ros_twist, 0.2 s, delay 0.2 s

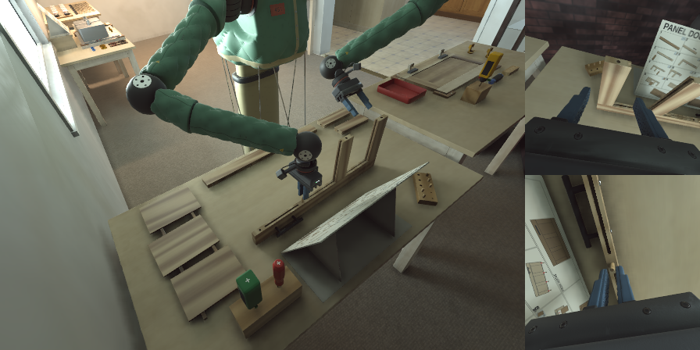R 721 -377 97, -1 0 -100, -100 -2 1, 13. L 623 -5 241, 85 2 -53, 2 -100 0, 71. Base. Camera 1168 -803 782, -62 37 -69, 57 82 -7

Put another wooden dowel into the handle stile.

right_twist: {linear: {x: 0.000, y: -0.001, z: -0.010}, angular: {x: 0.00, y: 0.00, z: 0.00}}
right_gripper: {position: 0.000}
left_twist: {linear: {x: 0.000, y: 0.000, z: 0.000}, angular: {x: 0.00, y: 0.00, z: 0.00}}
left_gripper: {position: 0.071}
cmd_vel: {linear: {x: 0.000, y: 0.000}, angular: {z: 0.00}}
